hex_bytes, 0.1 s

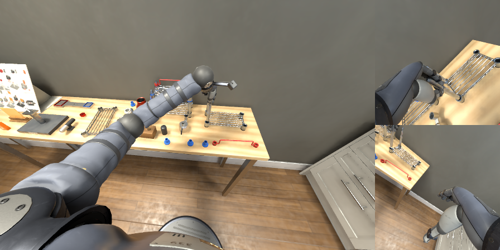R 503 254 87, 0 100 0, 10 0 100, 96, tips 15 -12 123, 21 106 124, 4 106 125, -13 107 122, -28 104 102. L 117 389 520, 6 99 8, -35 10 -93, 3, tips 15 -36 124, 24 -55 126, 6 -53 125, -10 -43 56, -22 -42 50. Camera 575, 0 74 68, 100 0 0

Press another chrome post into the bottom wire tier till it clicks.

8008008008008008000008008008008008008008008008008008008008008008007EF800838800800800FFF800800800800800800800800800800800800800800800
